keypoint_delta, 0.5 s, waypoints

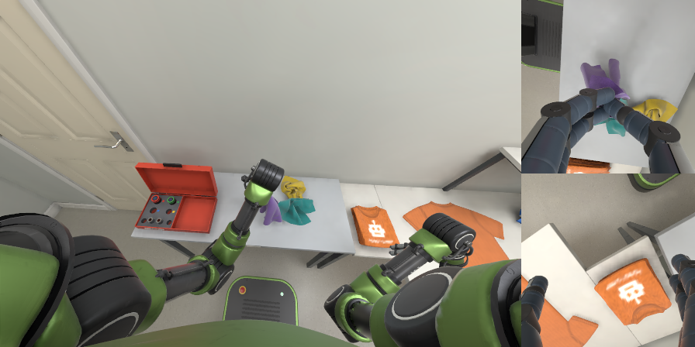R 556 688 114, 0 100 0, -87 0 50, 126, tips 0 -75 146, 12 74 147, -12 74 147. L 17 619 355, 0 100 0, -3 0 100, 0, tips 0 4 145, 12 -2 146, -12 -5 147. Base. Camera 881, 0 81 59, 100 0 0

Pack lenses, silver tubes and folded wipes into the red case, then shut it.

R458505529484500533514501466t500518499i500482499m500482499 L500500500t500475484i500518490m500522489
